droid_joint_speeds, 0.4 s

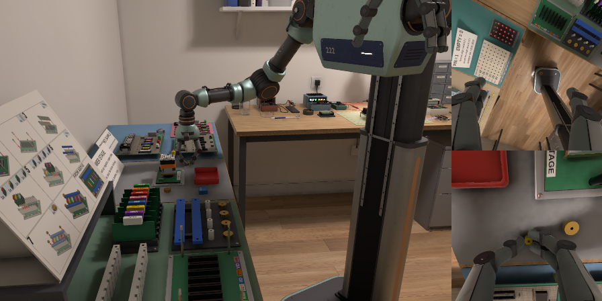R joints 5 35 81 35 -87 18, 435 -465 18, 0 0 -100, 92 -39 0, 6, tips 0 -12 146, 12 10 147, -12 12 147. L joints -2 147 113 -36 69 -77, 411 362 495, 0 0 -100, 0 -100 0, 126, tips 0 75 145, 12 -74 147, -12 -74 147. Torso joints 806. Base. Camera 948 782 526, -45 -83 -33, -88 48 0

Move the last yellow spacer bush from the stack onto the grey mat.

[-0.04, 0.21, 0.34, 0.22, -0.24, 0.19, 0.84, 0.000, -0.012, 0.000, 0.000, 0.016, 0.000, 0.000, 0.010, 0.000, 0.00, 0.00, 0.00, 0.00, 0.00, 0.00, 0.00, 0.000, 0.000, 0.000, 0.000, 0.000, 0.000, 0.000, 0.000, 0.000, 0.000, 0.000, 0.000, 0.000]
